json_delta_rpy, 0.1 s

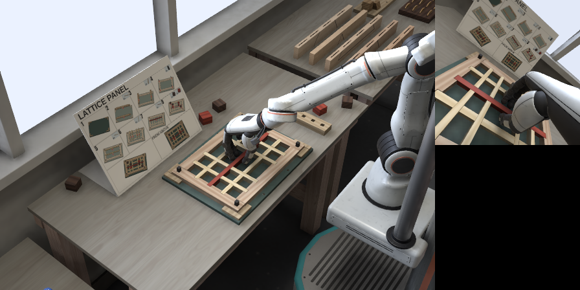R 497 248 25, 1 -1 -100, 100 0 1, 24, tips 21 44 177, 34 89 178, 9 89 178, -14 57 89, -30 55 80. Base. Camera -312 1368 1318, 47 -58 -67, -78 -63 0

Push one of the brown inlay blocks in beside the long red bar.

{"arm": {"grip": 0.18, "ring": {"ring_x": 0.2, "ring_y": -0.3, "ring_z": 2.3}, "little": {"little_x": -0.1, "little_y": 0.4, "little_z": 1.0}}}
